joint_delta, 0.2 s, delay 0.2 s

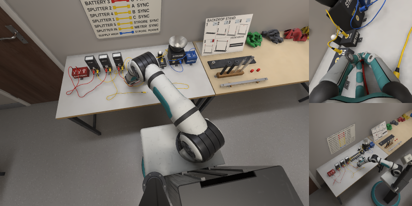R joints -25 76 74 -84 64 -33, 720 66 805, 51 -74 -43, -24 35 -90, 7, tips 0 -4 145, 8 1 147, 10 11 144, -12 10 144, -9 0 147. Torso joints 733. Base. Camera 5 178 1659, 44 -8 -90, -17 -99 0

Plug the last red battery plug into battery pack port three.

R500484512503501495521t500528476i457510457m477471469r525474471l540510459 B500500500
